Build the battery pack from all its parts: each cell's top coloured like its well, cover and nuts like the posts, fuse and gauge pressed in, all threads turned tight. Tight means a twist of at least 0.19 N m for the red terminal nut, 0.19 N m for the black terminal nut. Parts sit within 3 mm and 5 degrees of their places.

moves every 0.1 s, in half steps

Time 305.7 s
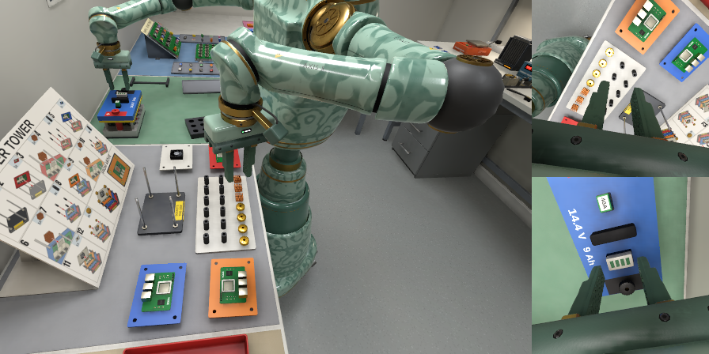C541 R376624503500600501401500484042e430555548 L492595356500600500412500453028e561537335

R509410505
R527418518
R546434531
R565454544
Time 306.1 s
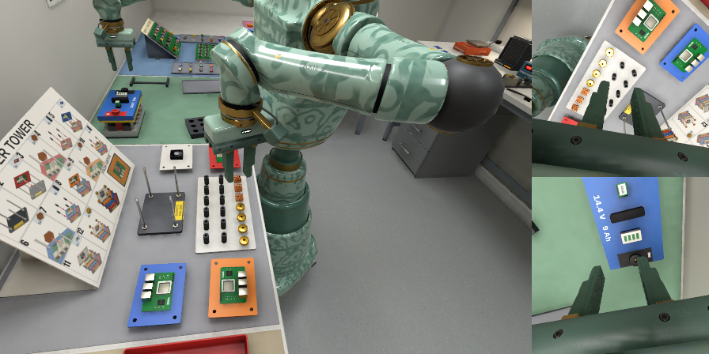C541 R383608507499600501401499484042e432546557 L492595356500600500412500453028e561537335

R574472550
R571482546
R561486539
R536492523
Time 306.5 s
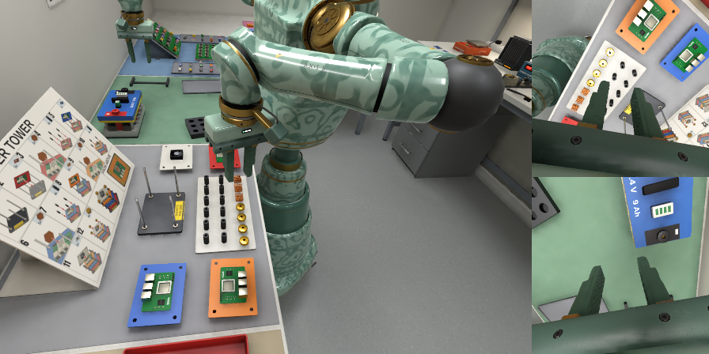C541 R396605516499600501401500484042e440544572 L492595356500600500412500453028e562537335

hold
hold
hold
hold
R502500501
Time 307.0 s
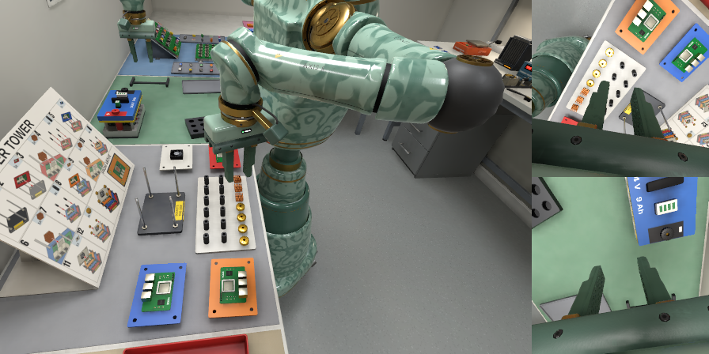C541 R397605517500600501401500484042e441544573 L492595356500600500412500453028e561537335

hold
hold
hold
hold
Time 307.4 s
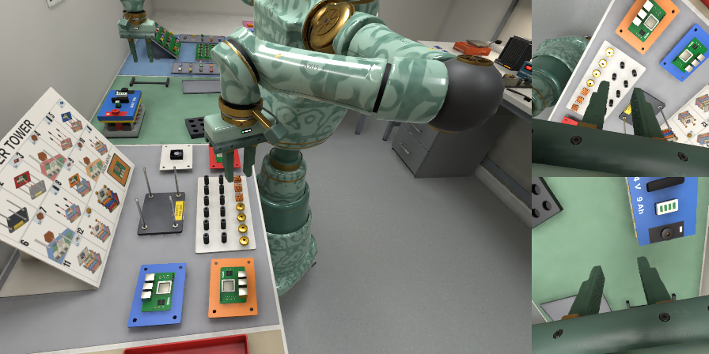C541 R397605517500600501401500484042e441544573 L492595356500600500412500453028e561537335

hold
hold
hold
